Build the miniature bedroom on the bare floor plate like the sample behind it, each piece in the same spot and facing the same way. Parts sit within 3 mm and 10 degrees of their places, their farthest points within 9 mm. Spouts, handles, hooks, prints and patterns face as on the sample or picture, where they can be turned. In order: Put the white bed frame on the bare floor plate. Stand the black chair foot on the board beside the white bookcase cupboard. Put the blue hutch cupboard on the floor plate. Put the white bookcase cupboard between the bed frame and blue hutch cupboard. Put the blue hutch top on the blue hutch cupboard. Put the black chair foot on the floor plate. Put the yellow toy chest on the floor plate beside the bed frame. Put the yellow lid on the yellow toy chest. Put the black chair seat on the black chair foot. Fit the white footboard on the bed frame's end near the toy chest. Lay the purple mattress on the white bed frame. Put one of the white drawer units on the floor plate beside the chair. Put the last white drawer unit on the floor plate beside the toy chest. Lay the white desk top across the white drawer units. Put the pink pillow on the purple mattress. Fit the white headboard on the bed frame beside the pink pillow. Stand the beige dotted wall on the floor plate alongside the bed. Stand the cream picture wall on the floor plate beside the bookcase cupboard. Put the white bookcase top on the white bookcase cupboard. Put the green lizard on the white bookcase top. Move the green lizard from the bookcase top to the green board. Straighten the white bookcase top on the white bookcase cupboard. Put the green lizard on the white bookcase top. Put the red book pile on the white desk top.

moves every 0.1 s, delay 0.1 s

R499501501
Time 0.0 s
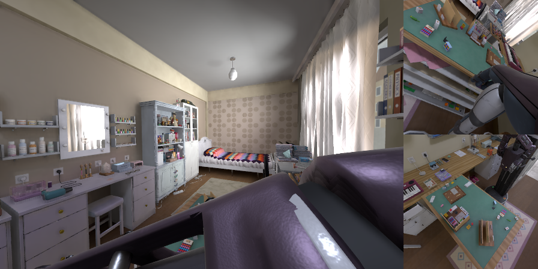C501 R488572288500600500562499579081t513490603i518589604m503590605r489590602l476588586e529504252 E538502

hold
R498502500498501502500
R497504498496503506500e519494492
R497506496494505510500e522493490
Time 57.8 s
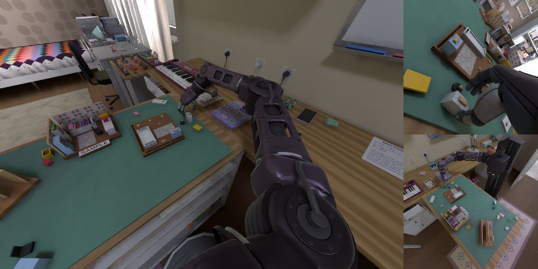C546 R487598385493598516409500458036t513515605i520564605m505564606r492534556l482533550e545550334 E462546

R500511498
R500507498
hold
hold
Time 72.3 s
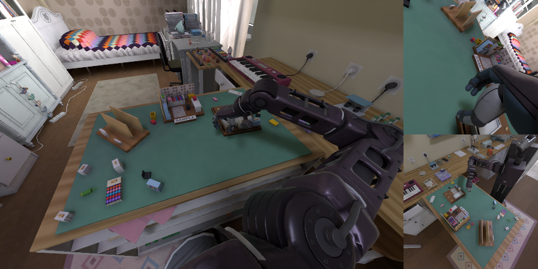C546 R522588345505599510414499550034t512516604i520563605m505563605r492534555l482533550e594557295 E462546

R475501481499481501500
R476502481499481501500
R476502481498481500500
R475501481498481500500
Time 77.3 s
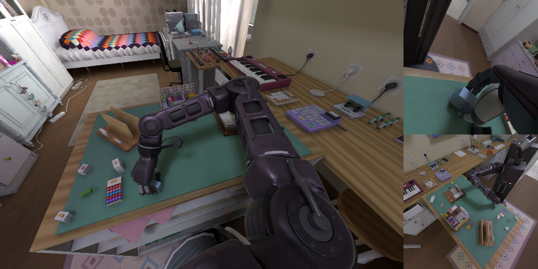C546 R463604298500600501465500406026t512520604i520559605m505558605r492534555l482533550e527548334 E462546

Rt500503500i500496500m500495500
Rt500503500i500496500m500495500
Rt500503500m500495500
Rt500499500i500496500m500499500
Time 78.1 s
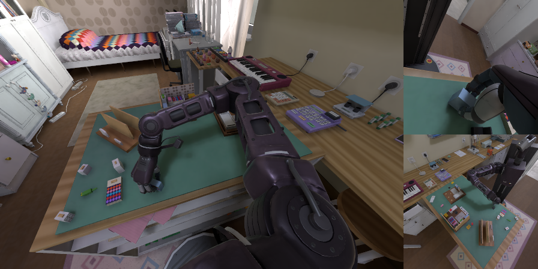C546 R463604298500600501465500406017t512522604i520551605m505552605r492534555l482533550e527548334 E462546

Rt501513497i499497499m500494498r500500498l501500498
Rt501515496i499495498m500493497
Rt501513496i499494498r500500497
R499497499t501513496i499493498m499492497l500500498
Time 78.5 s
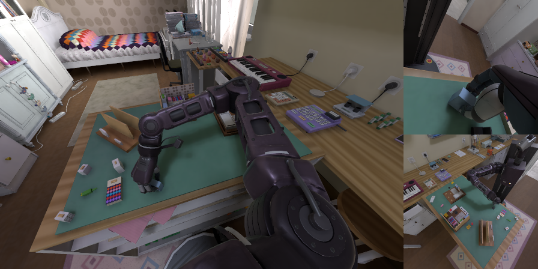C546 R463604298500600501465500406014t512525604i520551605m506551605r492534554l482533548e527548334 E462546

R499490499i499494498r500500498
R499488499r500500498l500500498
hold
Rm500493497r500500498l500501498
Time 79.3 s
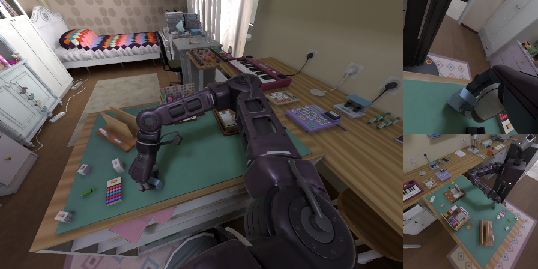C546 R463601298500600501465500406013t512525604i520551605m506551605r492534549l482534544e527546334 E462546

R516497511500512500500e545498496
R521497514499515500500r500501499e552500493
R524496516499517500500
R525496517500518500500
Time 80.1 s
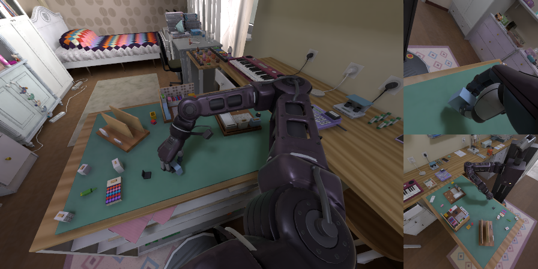C546 R481597310499600499429498430013t512525604i520551605m506550605r492535548l482535543e558545327 E462546

R525496517500519500500
R525495518500519500500
R525495518500519499500
R525496518500519499500
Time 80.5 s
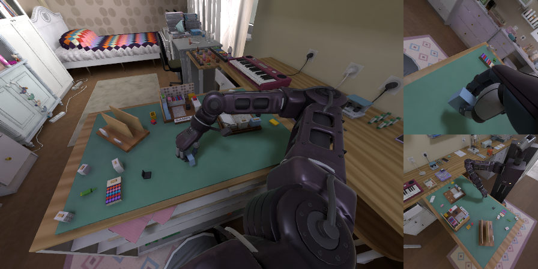C546 R493594320497600499410497456013t512525604i520551605m506550605r492536547l482535543e577549316 E462546

R525496518501519500500
R525496518501519500500
R525496517500519500500
R524496518500519500500e521513471
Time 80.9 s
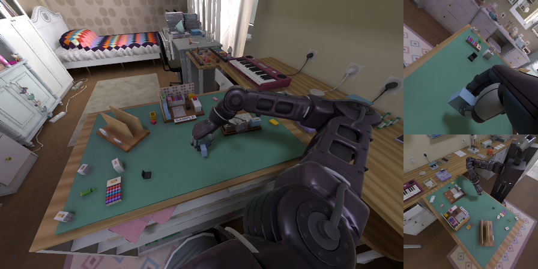C546 R504592327497600500402497480013t512525604i520551605m506550605r492536547l482535543e585552308 E462546

R524495518500519500500
R524495518500519500500
R525496518500519500500
R525496518500519500500
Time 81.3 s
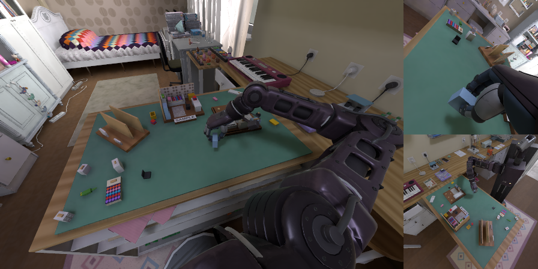C546 R515590335496600501400496509013t512525604i520551605m506550605r492536547l482535543e592555298 E462546

R524495518501519499500
R524495518501519499500
R524496518500519500500e506507486
R524496518500518500500e505507488
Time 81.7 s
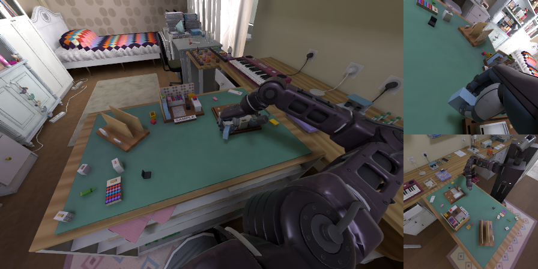C546 R527587344496600503407496537013t512525604i520551605m506551605r492536547l482535543e596557291 E462546

R524496518500518500500e505506488
R524495518501519500500
R524495518501519500500
R524496518500519500500
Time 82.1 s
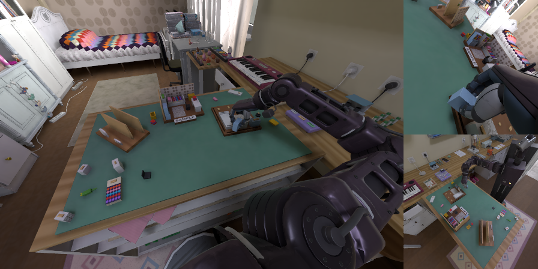C546 R538586352496600504421495561013t512525604i520551605m506551605r492536547l482535543e598559286 E462546

R524496518500519499500
R524495518501519499500
R524495518501519500500
R523497518501519500500e499502502
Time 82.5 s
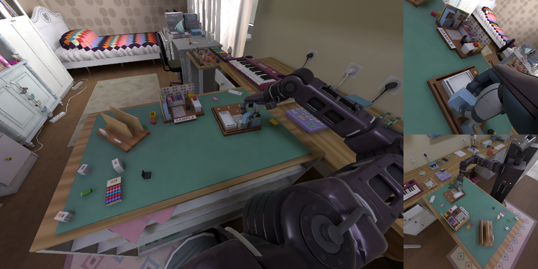C546 R550584360498600505441494581013t512525604i520551605m506551605r492536547l482535543e598558285 E462546

R523500517500518500500
R521504516500517499500
R516510513501514499500
R509517507501509500500
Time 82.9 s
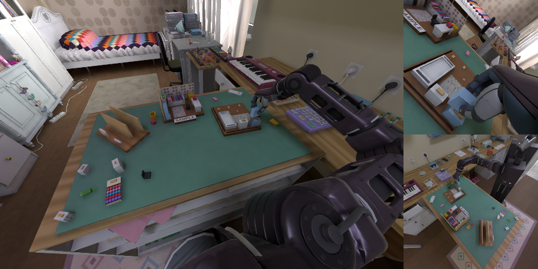C546 R562584369499600506468494595013t512525604i520551605m506551605r492536547l482535543e598558285 E462546

R503516503500505500500
R500509500
hold
hold
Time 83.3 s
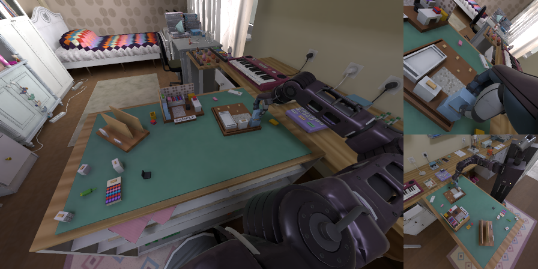C546 R564589370499600507474493596013t512525604i520551605m506550605r492536547l482535543e599558284 E462546

hold
hold
R497500499
R496500499
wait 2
R497501499
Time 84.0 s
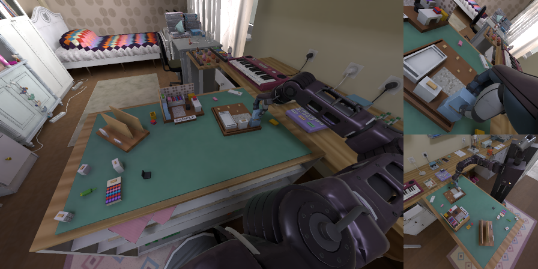C546 R564589370499600507474493596013t512525604i520551605m506550605r492536547l482535543e598558284 E462546

hold
R497501499500500500500
R497502499501501500500
R498504498501502500500
R498505498500502500500
R498504498
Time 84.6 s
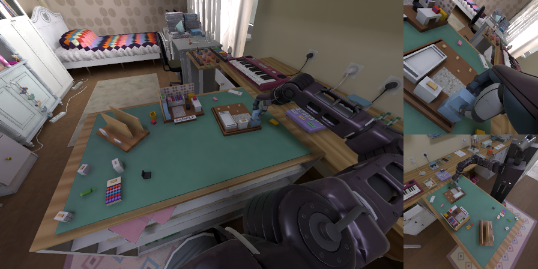C546 R564590370499600508476492597013t512525604i520551605m506550605r492536547l482535543e599558284 E462546

R497503499
R497503499
R498503499
R498503499
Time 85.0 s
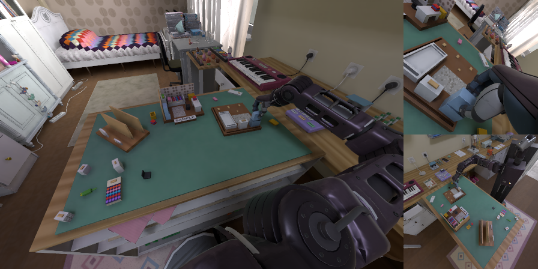C546 R564591370499600508477492597013t512525604i520551605m506550605r492536547l482535543e599558284 E462546

hold
Rt501512497m499492496
hold
hold
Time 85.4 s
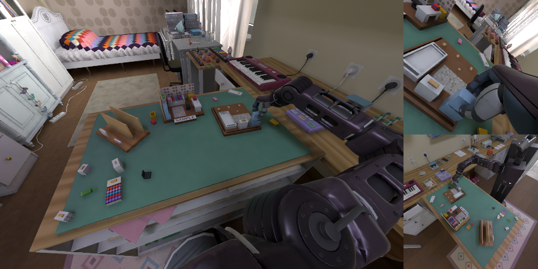C546 R564591370499600508477492597013t512525604i520551605m505550605r492536547l482535543e599558284 E462546

Rt502522492i499490497m499488495r500500501
R498503499t504534483i497484493m499483490
Rt505537480i497482492m499481489
R498504499t505537480r499500499
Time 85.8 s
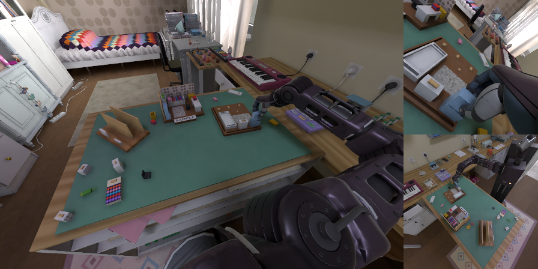C546 R564591370499600508477492597011t512526604i519551605m505549604r492536548l482535543e599558284 E462546

R497506498i497480491
R496509497499500501500i495481491
R496511497
R497512497
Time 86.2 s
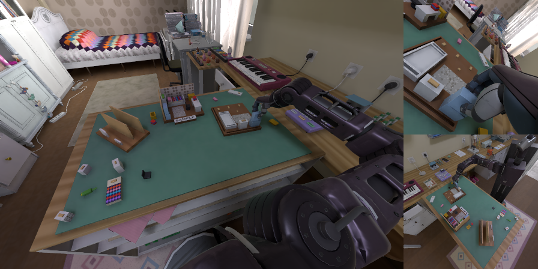C546 R564592370499600509477491597010t512527604i520551605m506549604r491536547l482535543e599558284 E462546

hold
R497511498
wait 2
R497507498t503520492i499490496m499490496
R497503498t500501500i500499500m500499500e498505504
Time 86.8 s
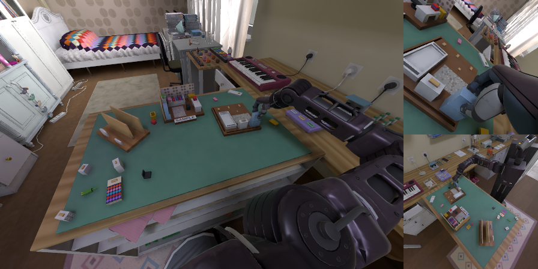C546 R564592371499600509477491597011t512527604i519551605m506550604r491536547l482535543e599559284 E462546

R497502498t500498500i500502500m500502500e498505504
R497501498t500496500i499504500m500504500e499500503
Rt500493500i500507500m500508501r500500501l500500501
R497498499t501494500i500507499m500510501r501497503l500499503
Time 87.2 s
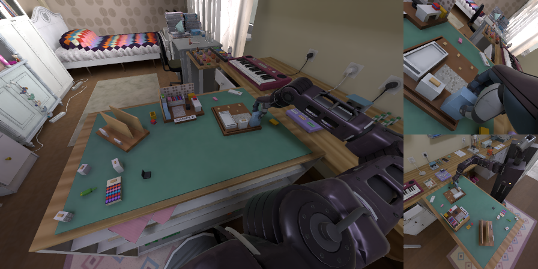C546 R564592370499600507477492597019t512523604i519556605m505552604r491536547l482535543e599559283 E462546

R497492499t501496501i501504500m500510502r500498505
R497487499t501499501i501501500m500504501r500499503l501499504
R497486499m500500501r500500502l500500503
R497488499m500498500r500500502
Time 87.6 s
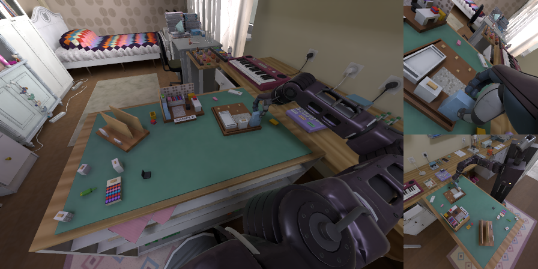C546 R564587370499600507477492597029t513519605i520560605m505561605r491534552l482533547e599558284 E462546

R497493499
Rr500500502l501500501
R498500499r500500502
hold
R498499500t500495500i500505500m500506500r500500502l500499501
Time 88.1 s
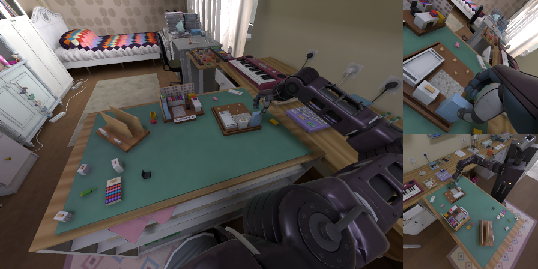C546 R564585370498600507477493597028t513519605i520559605m505559605r492533554l482534549e598558285 E462546

R501492506499501500500t500493500i500507500m500507500
R505486514499503500500
R511489525498505500500m500503500
R516498535497507499500
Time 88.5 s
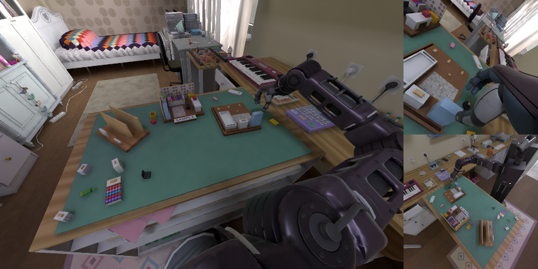C546 R566581374498600506480493598040t513513605i520566605m506566605r492533556l482533550e597557287 E462546

R518511538497508499500
R516523534498507499500
R511533523498507499500
R506538512498507499500
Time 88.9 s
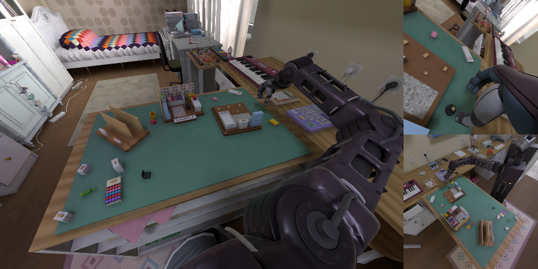C546 R574587389499600502490498600041t513512605i520566605m506567605r492533556l482533550e592553298 E462546

R501536504499505500500
R498528499499503500500
R498516497
hold
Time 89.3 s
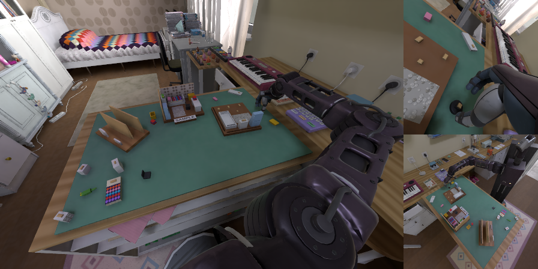C546 R576600392500600500497500600041t513512605i520566605m506567605r492533556l482533550e590553301 E462546

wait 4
R497501497
hold
R497501497
hold
hold
R498509496501496500500
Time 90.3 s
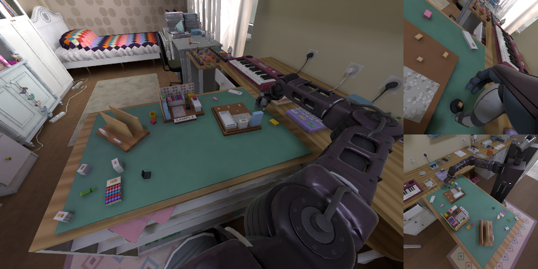C546 R576600392500600500497500600041t513512605i520566605m506567605r492533556l482533550e590553301 E462546

R498518496503493500500
R498520496
R497516496501498500500
R496510496
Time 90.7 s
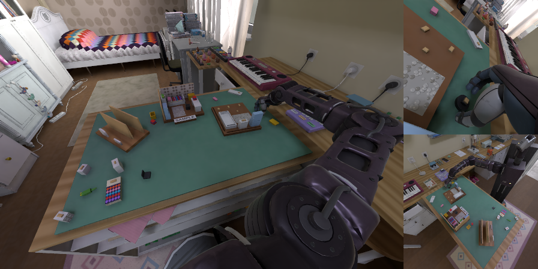C546 R577608392500600504491496600041t513512605i520566605m506567605r492533556l482533550e590553300 E462546

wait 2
Rt500499500
Rt500506500i500495500m500495500
hold
Ri500495500m500495500
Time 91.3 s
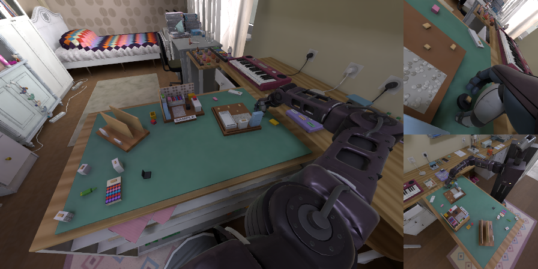C546 R577608392500600504491496599040t513513605i520566605m506566605r492533556l482533550e591553300 E462546

Ri500495500m500495500
Rt500506500i500495500m500495500
Ri500495500m500495500
Rt500507499i500495500m500495500
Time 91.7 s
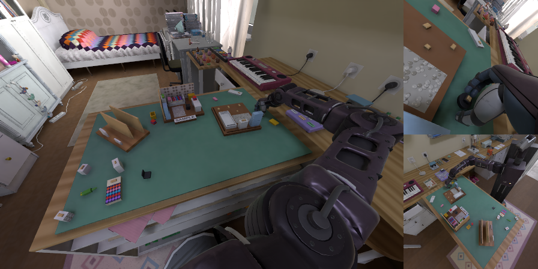C546 R577608392500600503491496600032t513514605i520559605m505559605r492533556l482533550e591553301 E462546

Rt500508499i500495500m500495500
Ri500495500m500495500
Rt500508500i500495500m500494500
Ri500495500m500494500
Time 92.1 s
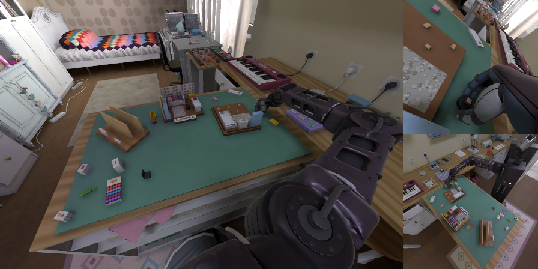C546 R577608392500600503491497600024t513516605i520553605m505553605r492533556l482533550e591553301 E462546

Rt500503500i500495500m500494500
Rt500507499i500499500m500498499
Rt500512498i499497499m499497498r500501498l501500499
R495502497t501514497i499497498m499497497r500500497l501500498
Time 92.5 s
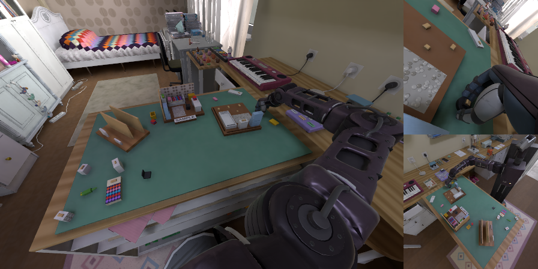C546 R577608392500600504491496600021t513516605i520549606m506549606r492533556l482533550e591553301 E462546

R495496497t501515497i499495498m500495498
R495489497m500494498r500500498l501500498
R496490496r500500498l501500498
R496496496r500500498
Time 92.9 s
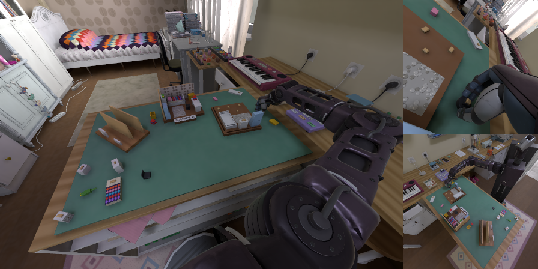C546 R577605392500600504491496599019t513519605i520550605m505550606r492534553l483533548e591553300 E462546

hold
Rr500500498l500500498
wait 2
Rm500493497r500501498l500501499
hold
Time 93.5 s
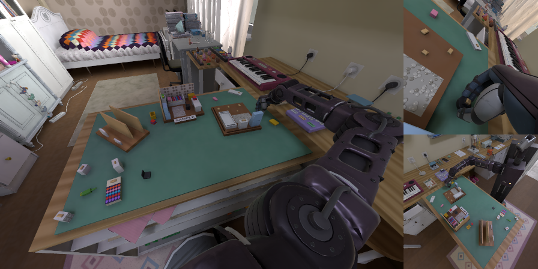C546 R577604392500600504491496599019t513518605i520550605m505550606r492533550l482533545e591553300 E462546

hold
R491492498
R485483499500499500500
R474482500501498501500
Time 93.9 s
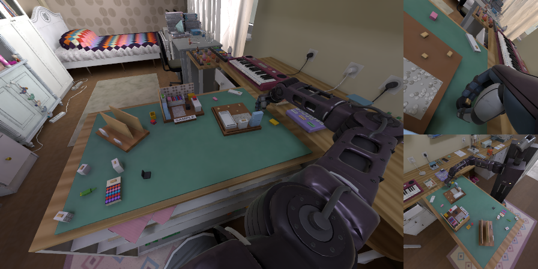C546 R575602393500600504491496599019t513518605i520550605m506550606r492534549l482534544e591553300 E462546

R465486503501498501500
R458490505502498501500
R456495505502497501500
R458501504501497501500
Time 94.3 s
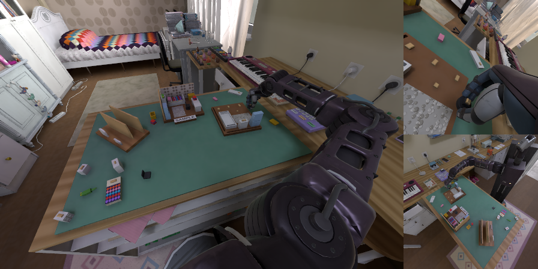C546 R559596396498600507487492599019t513518605i520550605m506550606r492534549l482534544e587552305 E462546

R464506503501498501500
R477513501501499501500
R489517499
R496513497
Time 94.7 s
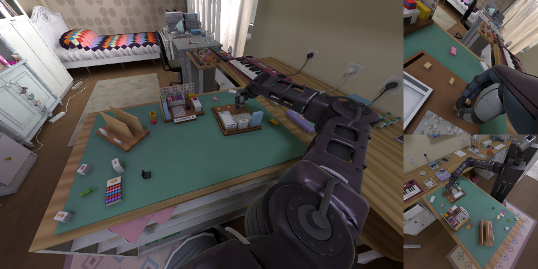C546 R549600398497600509486491599019t513518605i520550605m506550606r492534549l482534544e583552309 E462546

hold
hold
hold
R498503497500499500500
R498505497
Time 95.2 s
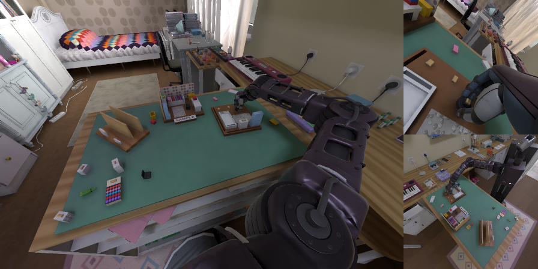C546 R549601398496600509486491599019t513518605i520550605m506550606r492534549l482534544e583552309 E462546

R498505496500499500500
R498504496
R498503497
R498503497m499492496r500501499l500501499
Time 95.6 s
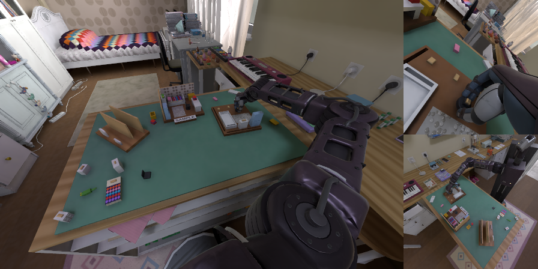C546 R549603397496599509484490598019t513518605i520550605m506550606r492534549l482534544e584552309 E462546

R497504497
R497504497
hold
hold
